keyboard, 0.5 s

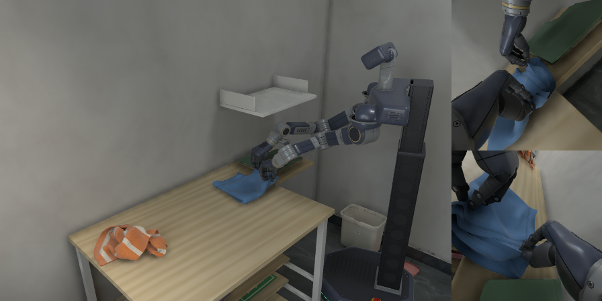R 147 869 1798, -16 98 9, -89 -10 -45, 0, tips 13 43 123, 22 51 126, 8 53 126, -12 47 122, -28 49 109. L 194 867 1664, -8 99 13, 51 15 -85, 0, tips 18 -34 124, 22 -50 126, 2 -48 126, -13 -47 122, -27 -49 110. Base. Camera 1735, -1 39 92, 100 3 0

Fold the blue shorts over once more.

R> d3 f32 s3 l5 L> d2 f32 s4 k1 e1
